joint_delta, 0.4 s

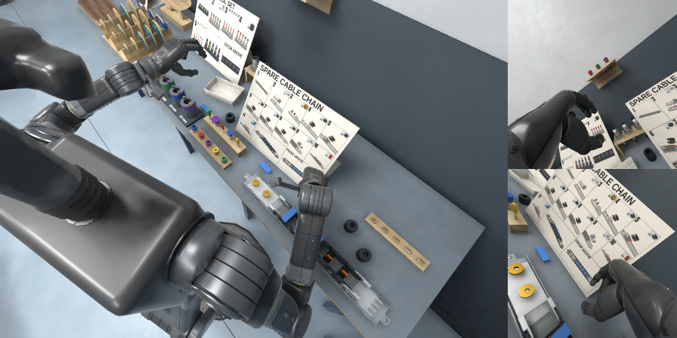R joints -7 23 5 137 28 -89 10, 341 -246 107, 1 8 -100, 99 13 2, 20, tips 15 22 124, 15 71 126, 7 44 74, -10 41 66, -22 39 59. L joints 27 57 -23 138 18 -54 50, 469 199 337, 68 -19 -71, -68 18 -71, 41, tips 15 -19 124, 24 -75 125, 6 -74 125, -10 -40 66, -22 -39 59. Torso joints 398. Base. Camera 11 -273 817, 39 25 -88, 48 -87 -3

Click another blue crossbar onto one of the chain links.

R500500501499501501500499t500499500i500500500m500500500r500500500l500500500 L501499499500500499499501t500500500m500499500r500500499l500500500 B501607502
